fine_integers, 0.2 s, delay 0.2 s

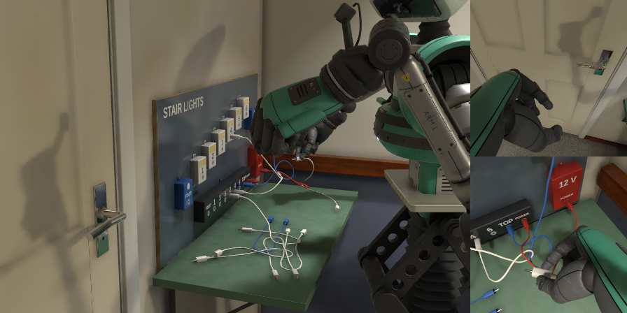R 250 -565 975, 37 51 -78, 53 -80 -27, 1, tips 16 35 124, 17 57 125, 6 45 63, -10 43 56, -22 42 51. L 337 422 1219, 15 -56 -81, -96 -27 1, 14, tips 15 -26 124, 15 -67 125, 6 -43 74, -10 -41 66, -21 -39 60. Base. Camera 342 1215 1389, 7 -97 -23, -100 -7 1
24986,-56528,97522,-25396,-6357,-7089,142,1609,3473,12393,1687,5725,12527,644,4505,6320,-1007,4287,5610,-2191,4172,5087,33747,42230,121904,21380,-16135,6810,1428,1470,-2606,12420,1498,-6724,12541,599,-4345,7443,-964,-4051,6619,-2138,-3912,5966,0,0,0

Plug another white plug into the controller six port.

30358,-56729,98597,-25586,-681,-7779,55,1760,4704,12020,1794,4611,12112,640,4500,6305,-1023,4316,5599,-2155,4172,5080,33771,42239,121859,21374,-16132,6806,1446,1437,-2673,12450,1471,-6772,12545,585,-4337,7444,-970,-4081,6629,-2107,-3907,5899,0,5,0
